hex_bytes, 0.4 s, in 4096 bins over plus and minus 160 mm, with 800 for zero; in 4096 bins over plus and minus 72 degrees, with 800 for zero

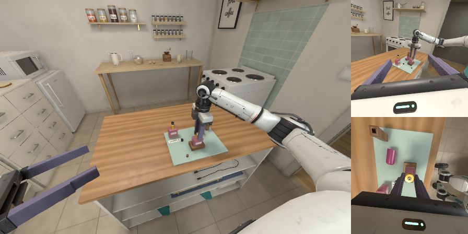R 121 455 442, 0 100 0, 24 0 -97, 33. L -228 270 173, 71 10 69, 69 -29 -67, 128. Camera 1355, 0 60 80, 100 0 0

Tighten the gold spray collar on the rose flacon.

8008008008008007B9B17800800800800800800000
